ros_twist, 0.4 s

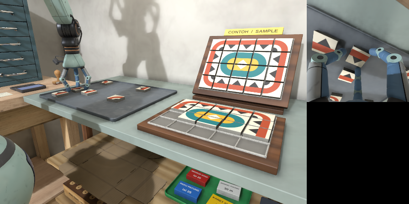R 440 291 24, 1 0 -100, 99 -12 1, 64, tips 0 -40 146, 35 20 146, -34 20 146. Base. Camera -68 -480 229, 78 54 -31, 56 -83 -1

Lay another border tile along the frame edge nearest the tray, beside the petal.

twist: {linear: {x: 0.000, y: 0.001, z: -0.011}, angular: {x: 0.00, y: 0.00, z: 0.00}}
gripper: {position: 0.038}
thumb: {thumb_x: 0.000, thumb_y: 0.013, thumb_z: -0.002}
index: {index_x: -0.013, index_y: -0.006, index_z: -0.003}
middle: {middle_x: 0.012, middle_y: -0.006, middle_z: -0.003}
cmd_vel: {linear: {x: 0.000, y: 0.000}, angular: {z: 0.000}}
